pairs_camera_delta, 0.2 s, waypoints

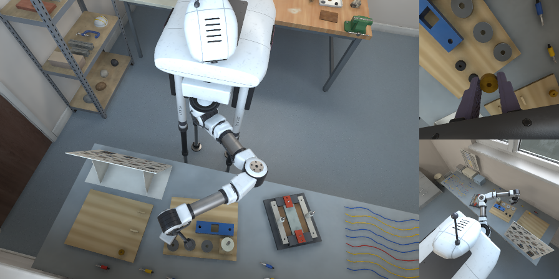R -137 377 1024, -3 49 87, -51 74 -43, 24. Base. Camera 1284, 3 -49 -87

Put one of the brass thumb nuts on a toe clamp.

position x=+68 y=-1 z=+1 rotation rx=+0.3 ry=-6.0 rz=-10.6 grip=-24 | base forward=+0 left=+0 turn_left=+0.0
